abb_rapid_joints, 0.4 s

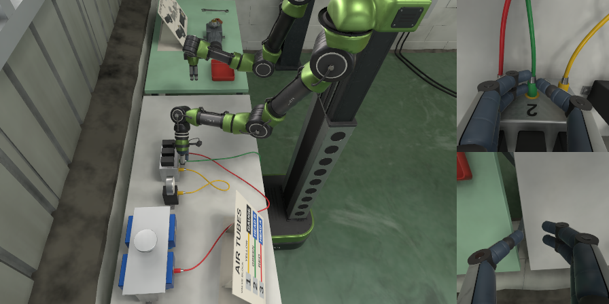R joints 12 8 97 -39 -93 -108, 504 -380 1023, 0 0 -100, 0 100 0, 28, tips 0 -23 146, 12 22 146, -12 22 147. L joints -22 21 62 -38 -96 -70, 554 102 921, 1 0 -100, 5 100 0, 7, tips 0 13 144, 12 -10 146, -12 -13 146. Torso joints 822. Base. Camera 447 934 2057, -7 -61 -79, -100 6 4
T_ROB_R: MoveAbsJ [11.9,7.8,96.9,-38.9,-93.5,-108.4], vmax, fine, tool0;
T_ROB_R: g_MoveTo 27.5;
T_ROB_R: Set_thumb [0.0,-22.8,145.6];
T_ROB_R: Set_index [11.5,21.9,146.5];
T_ROB_R: Set_middle [-11.5,21.8,146.5];
T_ROB_L: MoveAbsJ [-22.1,20.6,62.1,-37.9,-95.9,-70.2], vmax, fine, tool0;
T_ROB_L: g_MoveTo 6.9;
T_ROB_L: Set_thumb [0.0,12.5,143.5];
T_ROB_L: Set_index [11.5,-10.2,145.9];
T_ROB_L: Set_middle [-11.5,-12.7,145.9];
Set_torso [822.3];
Set_base [0.0,0.0,0.0];

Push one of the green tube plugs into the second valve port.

T_ROB_R: MoveAbsJ [11.9,7.7,96.9,-38.9,-93.5,-108.4], vmax, fine, tool0;
T_ROB_R: g_MoveTo 27.0;
T_ROB_R: Set_thumb [0.0,-22.5,145.8];
T_ROB_R: Set_index [11.5,22.4,146.7];
T_ROB_R: Set_middle [-11.5,22.1,146.3];
T_ROB_L: MoveAbsJ [-22.1,20.4,62.2,-37.9,-96.1,-70.3], vmax, fine, tool0;
T_ROB_L: g_MoveTo 0.0;
T_ROB_L: Set_thumb [0.0,-10.5,131.4];
T_ROB_L: Set_index [11.5,8.7,136.2];
T_ROB_L: Set_middle [-11.5,6.7,137.0];
